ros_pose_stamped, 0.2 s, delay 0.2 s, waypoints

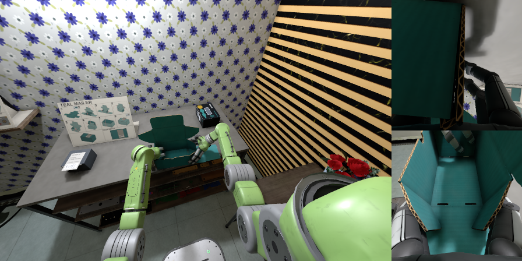R 602 -125 833, 7 76 -65, 100 -9 0, 126, tips 17 -72 147, 18 71 147, -18 65 150, -18 -66 150. L 648 81 845, 61 -10 -79, 8 99 -7, 27, tips 19 12 146, 18 -31 147, -18 -27 147, -18 8 148. Base. Camera 113 -23 1523, 69 -20 -70, -28 -96 0
right_pose: {position: {x: 0.6020, y: -0.1246, z: 0.8327}, orientation: {x: -0.670, y: -0.612, z: -0.311, w: 0.283}}
right_gripper: {position: 0.1261}
right_thumb: {thumb_x: 0.0172, thumb_y: -0.0724, thumb_z: 0.1468}
right_index: {index_x: 0.0184, index_y: 0.0707, index_z: 0.1470}
right_middle: {middle_x: -0.0184, middle_y: 0.0649, middle_z: 0.1496}
right_ring: {ring_x: -0.0184, ring_y: -0.0655, ring_z: 0.1496}
left_pose: {position: {x: 0.6481, y: 0.0810, z: 0.8453}, orientation: {x: 0.029, y: 0.945, z: -0.046, w: 0.322}}
left_gripper: {position: 0.0274}
left_thumb: {thumb_x: 0.0185, thumb_y: 0.0123, thumb_z: 0.1463}
left_index: {index_x: 0.0184, index_y: -0.0311, index_z: 0.1465}
left_middle: {middle_x: -0.0184, middle_y: -0.0272, middle_z: 0.1471}
left_ring: {ring_x: -0.0184, ring_y: 0.0084, ring_z: 0.1476}
base: {forward: 0.0000, left: 0.0000, turn_left: 0.000}

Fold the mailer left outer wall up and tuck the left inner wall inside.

right_pose: {position: {x: 0.6016, y: -0.1251, z: 0.8322}, orientation: {x: -0.666, y: -0.617, z: -0.308, w: 0.286}}
right_gripper: {position: 0.1117}
right_thumb: {thumb_x: 0.0172, thumb_y: -0.0632, thumb_z: 0.1490}
right_index: {index_x: 0.0204, index_y: 0.0537, index_z: 0.1521}
right_middle: {middle_x: -0.0164, middle_y: 0.0558, middle_z: 0.1516}
right_ring: {ring_x: -0.0164, ring_y: -0.0565, ring_z: 0.1516}
left_pose: {position: {x: 0.6476, y: 0.0797, z: 0.8435}, orientation: {x: 0.042, y: 0.944, z: -0.008, w: 0.326}}
left_gripper: {position: 0.0226}
left_thumb: {thumb_x: 0.0185, thumb_y: 0.0103, thumb_z: 0.1453}
left_index: {index_x: 0.0184, index_y: -0.0270, index_z: 0.1455}
left_middle: {middle_x: -0.0184, middle_y: -0.0222, middle_z: 0.1451}
left_ring: {ring_x: -0.0184, ring_y: 0.0014, ring_z: 0.1446}
base: {forward: -0.0002, left: 0.0002, turn_left: 0.000}
